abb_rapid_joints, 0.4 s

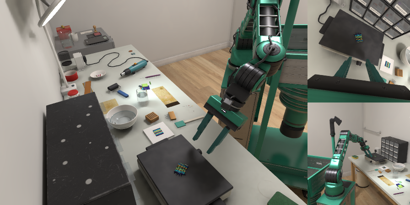R joints -98 49 -5 68 33 44 3, 354 748 104, 41 26 -87, 84 -47 26, 56. Camera 272 1289 671, 35 -74 -57, -93 -37 -9
MoveAbsJ [-97.6,48.5,-4.7,68.3,32.8,44.1,3.4], vmax, fine, tool0;
g_MoveTo 55.9;

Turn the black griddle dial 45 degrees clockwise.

MoveAbsJ [-105.3,51.9,-8.3,71.0,43.9,43.1,9.4], vmax, fine, tool0;
